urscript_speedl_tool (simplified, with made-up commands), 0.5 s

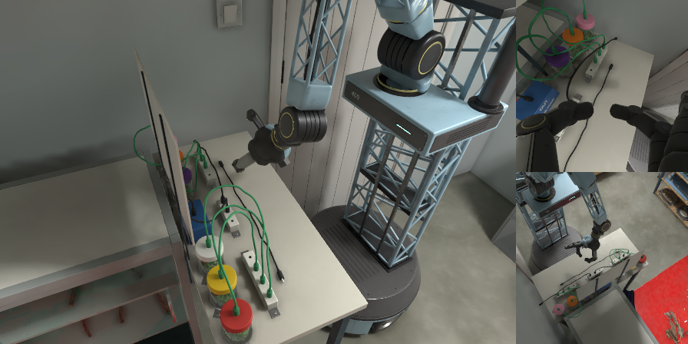R -15 654 784, -43 76 49, 71 -5 70, 24, tips 0 -25 158, 30 125 157, 0 22 160, -30 125 157. Camera 1678, 1 67 74, 100 -1 0

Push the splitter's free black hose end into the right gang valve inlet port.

speedl(in_tool([0.176, 0.025, 0.215, 0.04, -0.41, 0.13]), a=5)
rq_move(214)
set_thumb([0.000, 0.000, 0.000])
set_index([0.000, 0.000, 0.000])
set_middle([0.000, 0.000, 0.000])
set_ring([0.000, 0.000, 0.000])
